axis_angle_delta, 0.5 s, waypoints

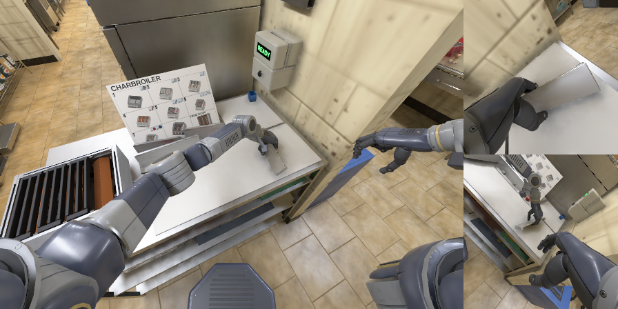R 402 -401 237, 0 0 -100, 76 65 0, 58, tips 15 11 125, 24 83 125, 6 84 125, -10 40 66, -21 39 59. L 606 -160 24, 2 -3 -100, -43 90 -3, 12, tips 13 -31 122, 24 -60 121, 6 -56 120, -9 -40 56, -21 -40 52. Base. Head 0 52. Camera 109 -2 648, 61 0 -79, 0 -100 0

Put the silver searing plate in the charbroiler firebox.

right position: 0.1 -0.1 -0.1; rotation: -0.99 -0.11 0.13 0.1; gripper: 5.8; thumb: 0.0 0.0 0.0; index: 0.0 0.0 0.0; middle: 0.0 -0.1 0.0; ring: 0.0 0.0 0.0; little: 0.0 0.0 0.0
left position: 0.2 -0.5 0.2; rotation: -0.19 0.08 -0.98 1.7; gripper: 3.3; thumb: -0.1 1.4 0.1; index: 0.1 -1.3 0.2; middle: 0.0 -1.2 0.2; ring: 0.0 0.0 0.3; little: 0.0 0.0 0.3
base: 0.0 0.0 0.0
